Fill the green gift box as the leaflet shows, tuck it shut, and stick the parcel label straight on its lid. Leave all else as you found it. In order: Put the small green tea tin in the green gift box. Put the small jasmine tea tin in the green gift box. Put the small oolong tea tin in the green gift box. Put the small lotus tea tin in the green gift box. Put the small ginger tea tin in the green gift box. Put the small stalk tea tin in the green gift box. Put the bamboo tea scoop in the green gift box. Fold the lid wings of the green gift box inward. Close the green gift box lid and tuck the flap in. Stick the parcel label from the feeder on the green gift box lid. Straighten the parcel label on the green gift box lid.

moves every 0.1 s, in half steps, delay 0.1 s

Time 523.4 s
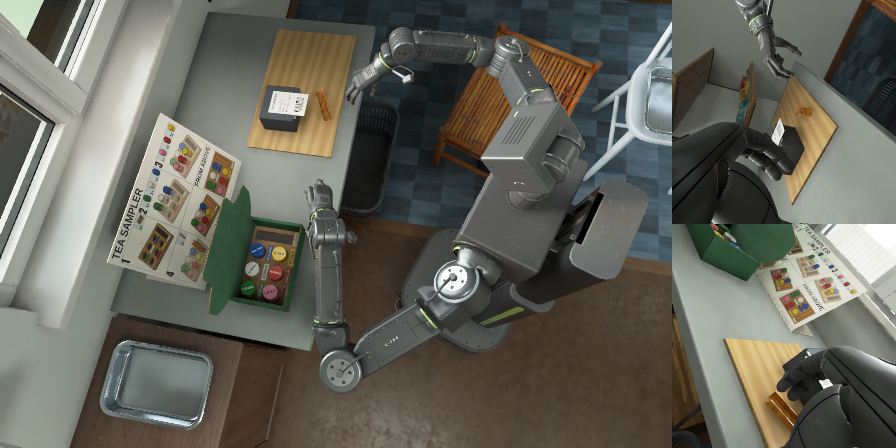C572 R490787445482598502408484464056t513505605i520573606m505574605r492534556l482533550e587763451 L461767355456587522482515403047t513490604i520431605m505431605r491466556l482467550e479750252

R388510532520516486500
R395514527517516488500
R407514524515514492500
R424514518515512494500
R442514514513508495500
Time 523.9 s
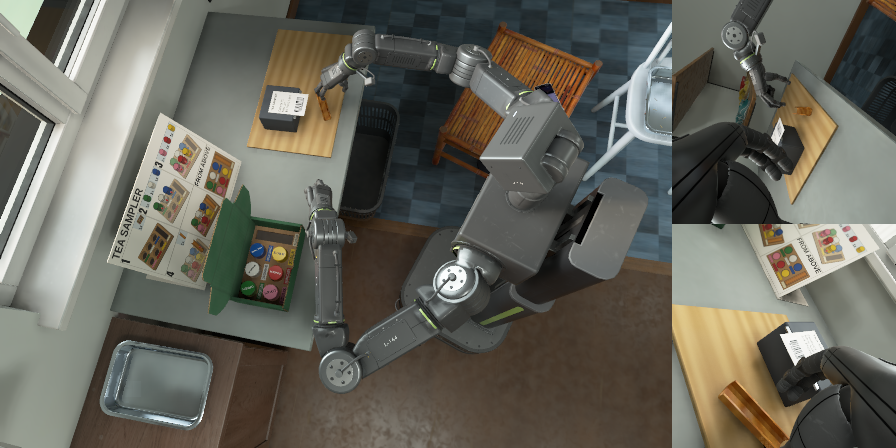C572 R467790452494599514404498473056t513505605i520573606m505574605r492534556l482533550e563760443 L461767355456587522482515403047t513490604i520431605m505431605r491466556l482467550e479750252

R465508506
hold
R498500500
hold
Rm500502500
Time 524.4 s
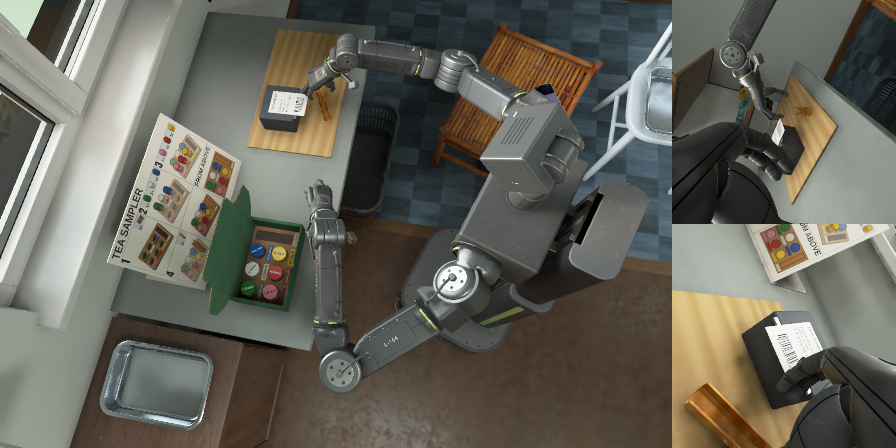C572 R461791454496598519403500476055t513505605i520573606m505572605r492534556l482533550e557759441 L461767355456587522482515403047t513490604i520431605m505431605r491466556l482467550e479750252

hold
hold
R500528502t500504500i500496500m500495500
R500554504
R500572504i500496500m500497501
R499582506t500504500i500496500
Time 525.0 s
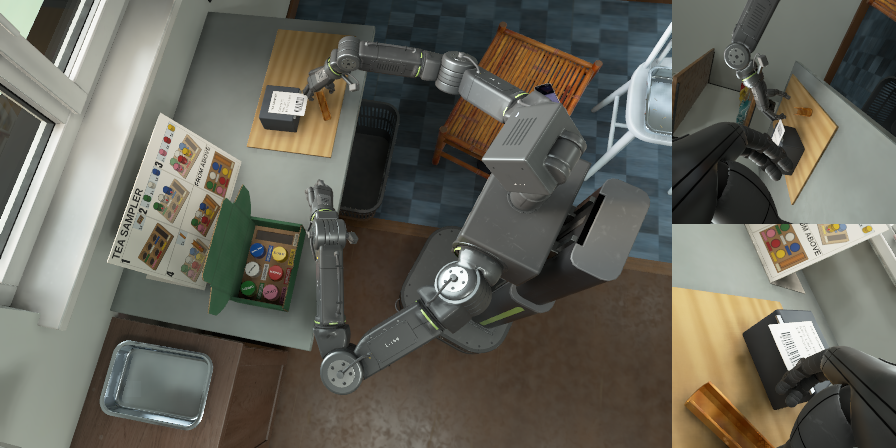C572 R461794453491598519403496475047t513508605i520569606m504566603r492534556l482533550e558761440 L462767354456587522482516403047t513490604i520431605m505431605r491466556l482467550e479750252

R499590508t499500500i500501500m501503502
R491510509498500498500t500507499i500497499m501499502r500500499l500500499
R489510511498500496500t500505500i500499500m502499503
Rt500502500i500499500m502500503
Rt500496500i500503500m500507503r500500501
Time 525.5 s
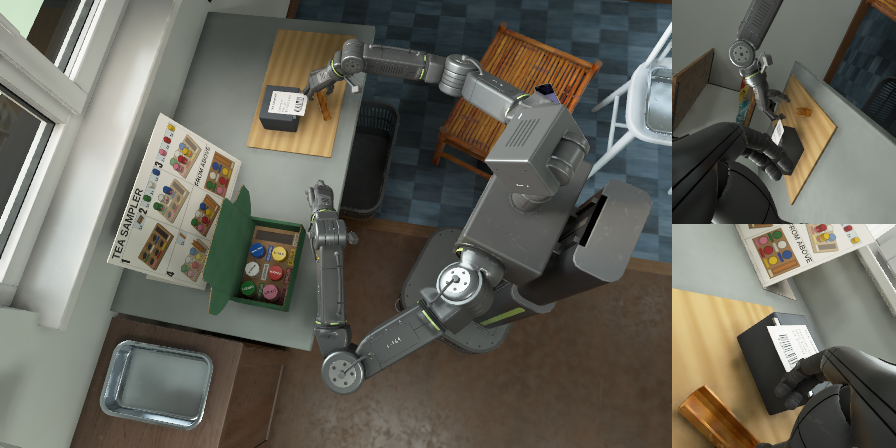C572 R459794454485597518404490475037t513514605i520567605m506559602r492534555l482533550e559763440 L461768355456587522482515403047t513490604i520431605m505431605r491466556l482467550e479750252

Rt500495500m499511503l500500501
R502514504t500496500m499513504
R500514504m499514503
R500512502m499515503
R500510502m499516503
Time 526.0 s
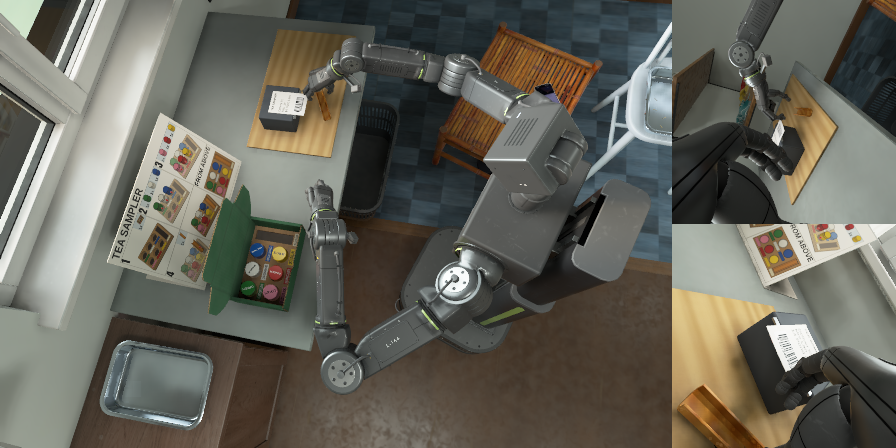C572 R460794454487597519404492475045t513509605i520570605m505563604r492534556l482533550e559762440 L461767355456587522482515403047t513490604i520431605m505431605r491466556l482467550e479750252

R502508502m499517503
Rm499517502
R500506500m499517502
R500506500m499517501
R500504500m499517501
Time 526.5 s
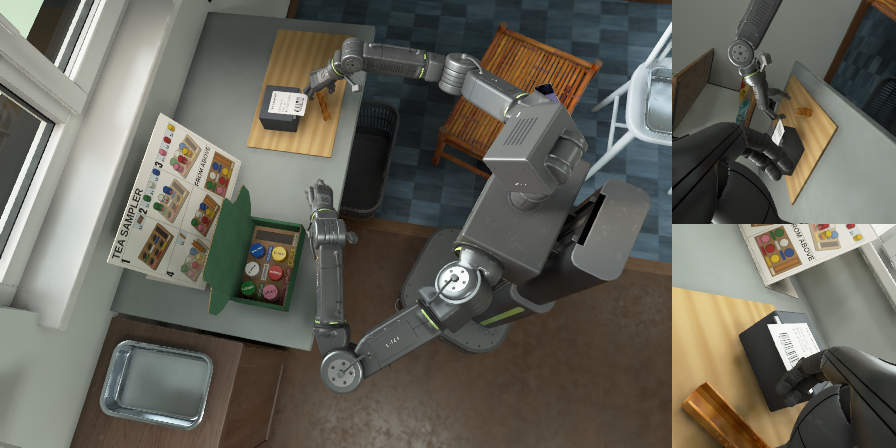C572 R461793454488597519403492475047t513509605i520570605m506567606r492534556l482533550e560762441 L461767355456587522482515403047t513490604i520431605m505431605r491466556l482467550e479750252

R500504498
R502502498m498516500
R512502501m498516500
R524502504500500496500
R537508510499500488500
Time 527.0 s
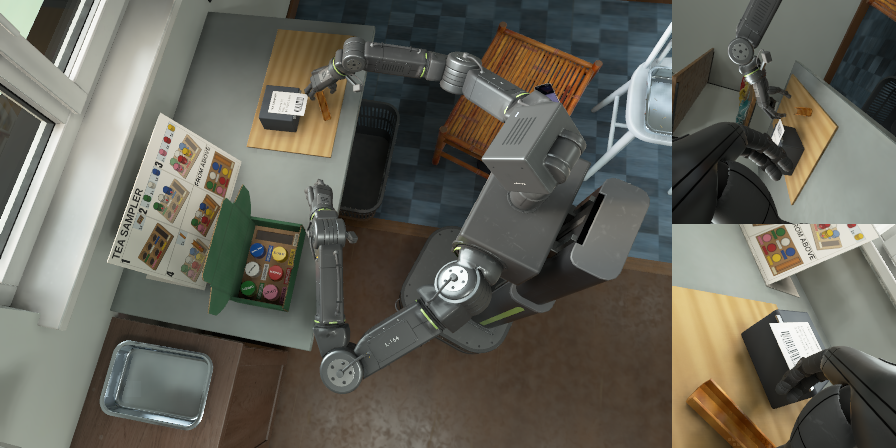C572 R464794455489598519403494475053t513509605i520570605m505579606r492534556l482533550e562763442 L461767355456587522482515403047t513490604i520431605m505431605r491466556l482467550e479750252

R541512512498500482500m499507499
R533510512m500500499
Rm501490499
Rm501488500
Rm501490500
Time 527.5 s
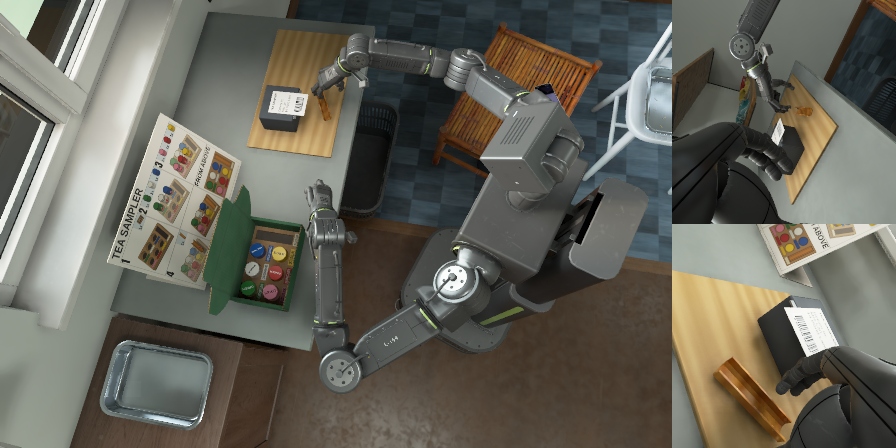C572 R469796456496598518403501475052t513509605i520570605m505576605r492534556l482533550e564762444 L461767355456587522482515403047t513490604i520431605m505431605r491466556l482467550e479750252

Rm501494500
hold
Rm500499500
R504500498
hold
R504500500
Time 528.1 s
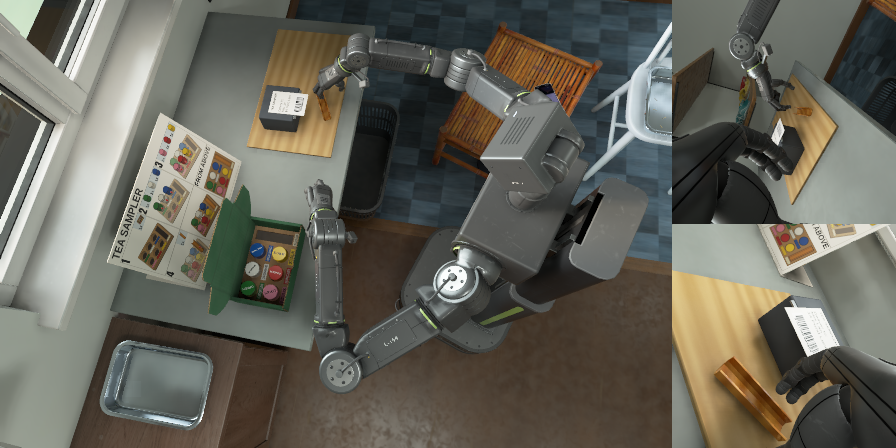C572 R469796456497598518403501475049t513509605i520570605m505570605r492534556l482533550e565762444 L461767355456587522482515403047t513490604i520431605m505431605r491466556l482467550e479750252

hold
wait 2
R502508498t500496500i500504500m500503500
R500518498t500492500i500508500m500508500
R500526498502498502500
R498528498
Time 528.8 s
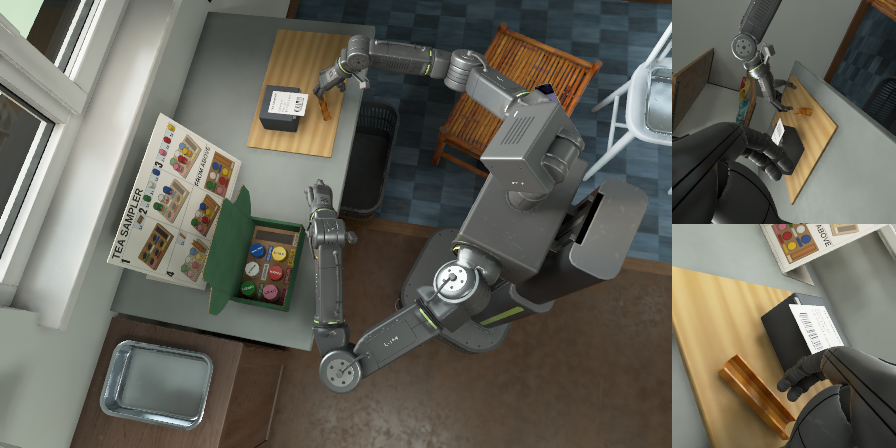C572 R469799456496598518403501475063t512502605i520577605m505577605r492534556l482533550e565763443 L461767355456587522482515403047t513490604i520431605m505431605r491466556l482467550e479750252

R494526495
R488522495
R485520494
R484520496
R488520495
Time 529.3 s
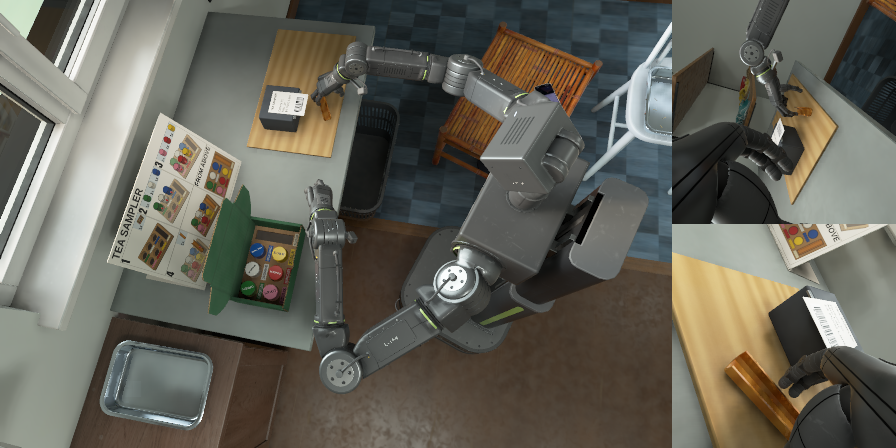C572 R466804456496598518403501474065t513501605i520578605m505578605r492534556l482533550e562765441 L461767355456587522482515403047t513490604i520431605m505431605r491466556l482467550e479750252

R494520497
R498514498
hold
hold
hold
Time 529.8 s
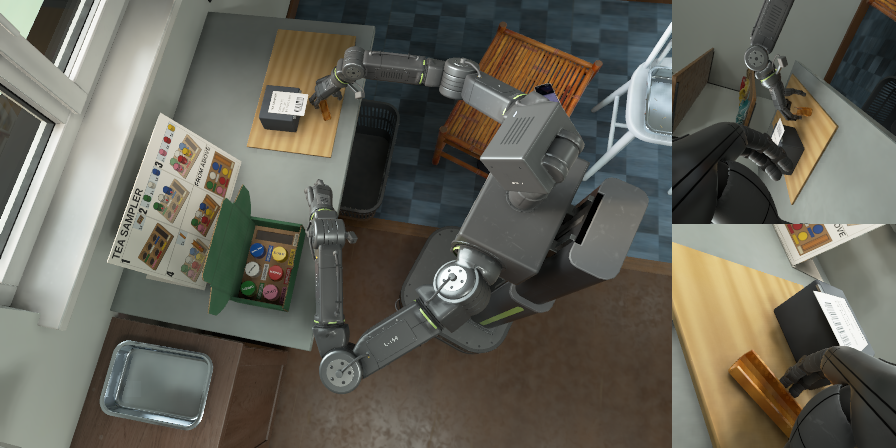C572 R465807455496598519403501474065t513501605i520578605m505578605r492534556l482533550e561766440 L461767355456587522482515403047t513490604i520431605m505431605r491466556l482467550e479750252

Rt500502500i500496500m500497500
Rt500508500i500490500m500492500
Rt500512500i500487500m500488500
Rt500511500i500487500m500488500
Rt500511500i500488500m500488500
Rt500510500i500488500m500488500
Rt500510500i500495500m500489500
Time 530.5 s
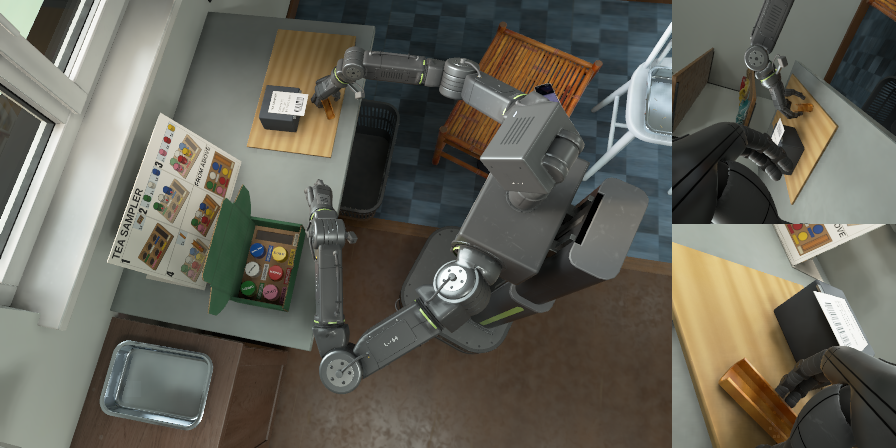C572 R465807455496598519403501474030t513516605i520558605m505560606r492534556l482533550e561766440 L461767355456587522482515403047t513490604i520431605m505431605r491466556l482467550e479750252

Rt500510500i500495500m500494500
Rt500500499i500499500m500499500
Rt500504498i500497499m500497498r500500499l500500499
Rt501508497i499495498m500495497r500500497l500500498
Rt501512497m500494497l501500498
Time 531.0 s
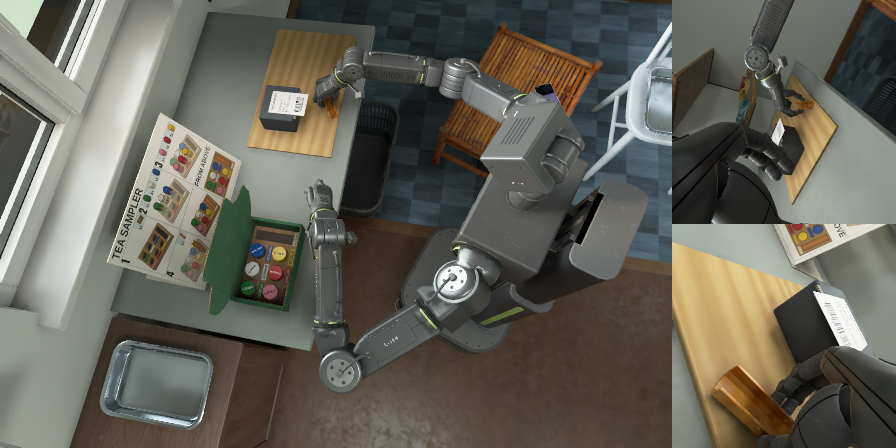C572 R465807455496598519403501474023t513520604i520555605m505555605r492534555l482533550e561766440 L461767355456587522482515403047t513490604i520431605m505431605r491466556l482467550e479750252

Rl501500498
Rr500500498l501501498
Ri500495500r500500498
Ri500495499r500500498l500500498
hold
